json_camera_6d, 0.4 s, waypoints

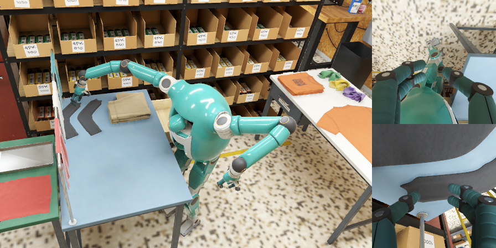R -769 -157 2236, -40 70 59, -29 52 -80, 46, tips 0 -32 146, 12 31 147, -12 31 147. L 211 325 1683, -17 56 81, -95 13 -29, 27, tips 0 23 146, 12 -21 147, -12 -21 147. Base. Camera 2279, 10 -75 -65
{"right": {"position": [-0.769, -0.157, 2.236], "rotation": [0.869, 0.494, 0.011, -0.286, 0.520, -0.805], "gripper": 0.046, "thumb": [0.000, -0.032, 0.146], "index": [0.012, 0.031, 0.147], "middle": [-0.012, 0.031, 0.147]}, "left": {"position": [0.211, 0.325, 1.683], "rotation": [0.269, 0.817, -0.510, -0.948, 0.130, -0.291], "gripper": 0.027, "thumb": [0.000, 0.023, 0.146], "index": [0.012, -0.021, 0.147], "middle": [-0.012, -0.021, 0.147]}, "base": [0.000, 0.000, 0.000]}

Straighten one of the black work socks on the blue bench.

{"right": {"position": [-0.796, -0.145, 2.256], "rotation": [0.866, 0.499, 0.023, -0.280, 0.523, -0.805], "gripper": 0.046, "thumb": [0.000, -0.032, 0.145], "index": [0.012, 0.031, 0.147], "middle": [-0.012, 0.031, 0.147]}, "left": {"position": [0.211, 0.325, 1.683], "rotation": [0.267, 0.817, -0.512, -0.948, 0.128, -0.290], "gripper": 0.027, "thumb": [0.000, 0.023, 0.146], "index": [0.012, -0.021, 0.146], "middle": [-0.012, -0.021, 0.147]}, "base": [0.000, 0.000, 0.000]}
